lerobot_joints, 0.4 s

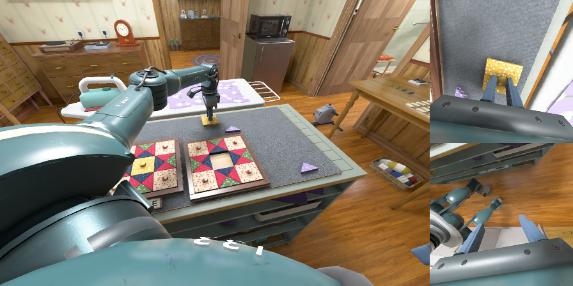R joints 110 52 -103 113 -64 87 4, 374 -184 175, -19 13 -97, 81 -55 -23, 75. L joints 85 42 -97 36 -84 82 -45, 586 474 41, 0 0 -100, 62 78 0, 20. Torso joints 398. Base. Head 38 43. Camera 94 52 472, 57 45 -68, 62 -78 0
{"right_j1.pos": 110.5, "right_j2.pos": 51.9, "right_j3.pos": -102.7, "right_j4.pos": 113.3, "right_j5.pos": -64.0, "right_j6.pos": 87.2, "right_j7.pos": 3.6, "right_grip.pos": 68, "left_j1.pos": 85.4, "left_j2.pos": 42.0, "left_j3.pos": -96.6, "left_j4.pos": 36.1, "left_j5.pos": -84.4, "left_j6.pos": 81.5, "left_j7.pos": -44.5, "left_grip.pos": 18, "t1.pos": 398.4, "forward.pos": 0.0, "left.pos": 0.0, "turn_left.pos": 0.0, "pan.pos": 38.5, "tilt.pos": 43.0}

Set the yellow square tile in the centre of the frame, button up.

{"right_j1.pos": 110.5, "right_j2.pos": 51.9, "right_j3.pos": -102.7, "right_j4.pos": 113.4, "right_j5.pos": -64.0, "right_j6.pos": 87.2, "right_j7.pos": 3.6, "right_grip.pos": 68, "left_j1.pos": 90.2, "left_j2.pos": 48.2, "left_j3.pos": -97.0, "left_j4.pos": 51.0, "left_j5.pos": -86.1, "left_j6.pos": 85.0, "left_j7.pos": -35.8, "left_grip.pos": 16, "t1.pos": 398.4, "forward.pos": 0.0, "left.pos": 0.0, "turn_left.pos": 0.0, "pan.pos": 38.5, "tilt.pos": 43.0}
